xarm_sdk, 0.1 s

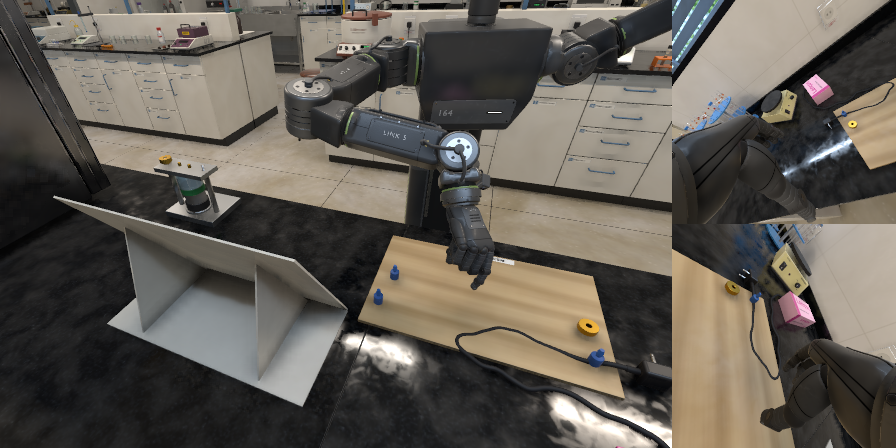R 547 -76 990, 13 -18 -97, 90 44 4, 37, tips 12 5 104, 13 73 105, 6 37 62, -8 34 55, -18 33 50. L 443 292 1238, 0 0 -100, -100 0 0, 81, tips 13 10 103, 18 -89 104, 3 -90 105, -11 -90 102, -24 -88 86. Base. Camera 993 -233 1424, -79 -11 -60, -11 99 -5
right.set_servo_cartesian([546.7, -75.7, 989.9, 177.8, 12.8, 115.3])
right.set_gripper_position(394)
right.move_thumb(12.3, 5.1, 104.1)
right.move_index(12.6, 73.2, 105.4)
right.move_middle(5.6, 37.0, 62.1)
right.move_ring(-8.0, 34.0, 55.5)
right.move_little(-17.8, 32.9, 50.2)
left.set_servo_cartesian([443.5, 291.7, 1238.3, 179.9, 0.0, -89.9])
left.set_gripper_position(850)
left.move_thumb(12.6, 10.3, 103.3)
left.move_index(17.7, -89.0, 104.3)
left.move_middle(3.4, -89.5, 105.3)
left.move_ring(-10.6, -90.1, 102.1)
left.move_little(-23.7, -87.9, 85.7)
base.move(0.0, 0.0, 0.0)

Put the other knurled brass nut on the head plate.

right.set_servo_cartesian([568.5, 11.5, 983.4, 178.1, 7.3, 119.6])
right.set_gripper_position(393)
right.move_thumb(12.5, 5.5, 104.1)
right.move_index(12.7, 73.1, 105.3)
right.move_middle(5.6, 36.9, 61.4)
right.move_ring(-8.0, 34.1, 54.7)
right.move_little(-18.1, 33.3, 49.6)
left.set_servo_cartesian([443.5, 291.8, 1238.3, 179.9, 0.0, -89.9])
